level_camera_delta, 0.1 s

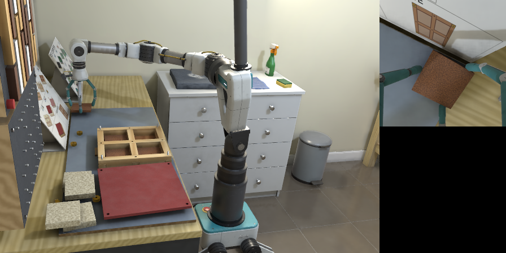R -495 738 1715, 0 100 0, -18 0 98, 103, tips 0 -54 200, 53 29 199, -51 28 199. Base. Camera 784, 3 43 90, 100 -7 0

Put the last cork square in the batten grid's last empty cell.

R516449487500499500485t500502500i487498500m513497500 B500500500
